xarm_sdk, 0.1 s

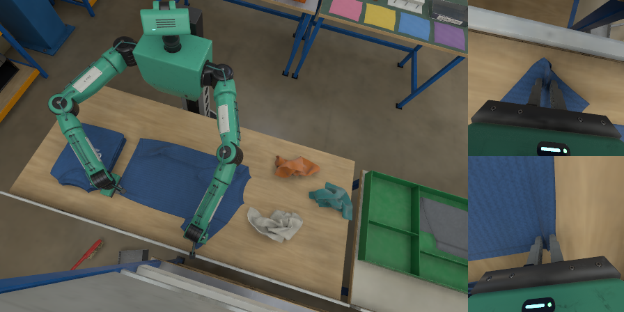R 693 -134 814, 1 0 -100, 100 -1 1, 14. L 810 353 815, 8 0 -100, 1 -100 0, 16. Base. Camera 846 459 2123, -38 -4 -93, -28 96 8
right.set_servo_cartesian([692.7, -133.5, 814.5, 179.7, -0.1, 89.7])
right.set_gripper_position(111)
left.set_servo_cartesian([810.1, 352.7, 814.8, 179.8, -4.5, 0.4])
left.set_gripper_position(127)
base.move(0.0, 0.0, 0.0)

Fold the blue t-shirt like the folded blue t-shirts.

right.set_servo_cartesian([688.9, -133.8, 810.5, 179.7, -0.1, 89.7])
right.set_gripper_position(88)
left.set_servo_cartesian([809.6, 351.1, 810.8, 179.8, -4.4, 0.4])
left.set_gripper_position(104)
base.move(0.2, -0.1, 0.0)
